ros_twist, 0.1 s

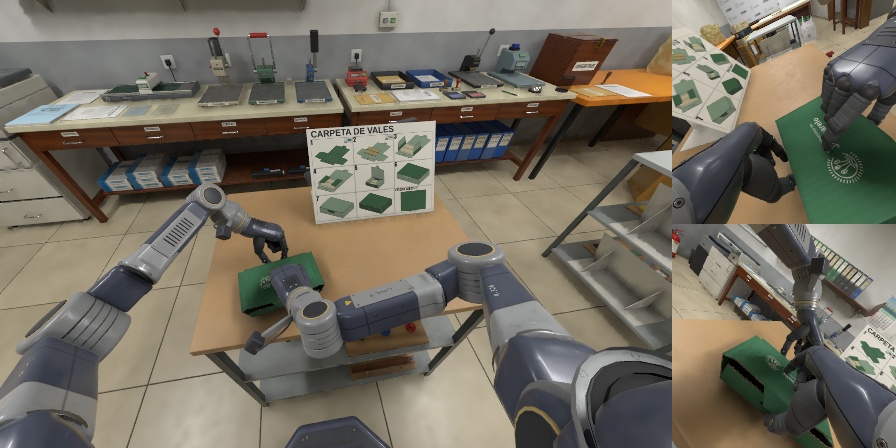R 444 72 42, 35 14 -93, 86 34 38, 42, tips 17 8 124, 14 88 125, 6 44 74, -10 40 66, -22 39 60. L 550 94 32, -25 -6 -97, -24 97 0, 10, tips 14 -29 124, 15 -64 126, 7 -44 74, -10 -40 66, -22 -39 60. Base. Camera 115 -11 585, 70 -10 -70, -14 -99 0

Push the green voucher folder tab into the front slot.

right_twist: {linear: {x: 0.001, y: 0.001, z: -0.011}, angular: {x: 0.02, y: -0.10, z: -0.03}}
right_gripper: {position: 0.027}
right_thumb: {thumb_x: 0.011, thumb_y: 0.005, thumb_z: 0.002}
right_index: {index_x: 0.001, index_y: -0.015, index_z: -0.007}
right_middle: {middle_x: 0.000, middle_y: 0.000, middle_z: 0.000}
right_ring: {ring_x: 0.000, ring_y: 0.000, ring_z: 0.000}
right_little: {little_x: 0.000, little_y: 0.000, little_z: 0.000}
left_twist: {linear: {x: 0.000, y: 0.000, z: 0.000}, angular: {x: 0.00, y: 0.00, z: 0.00}}
left_gripper: {position: 0.010}
left_thumb: {thumb_x: 0.011, thumb_y: -0.006, thumb_z: -0.001}
left_index: {index_x: 0.000, index_y: 0.000, index_z: 0.000}
left_middle: {middle_x: 0.000, middle_y: 0.000, middle_z: 0.000}
left_ring: {ring_x: 0.000, ring_y: 0.000, ring_z: 0.000}
left_little: {little_x: 0.000, little_y: 0.000, little_z: 0.000}
cmd_vel: {linear: {x: 0.000, y: 0.000}, angular: {z: 0.00}}
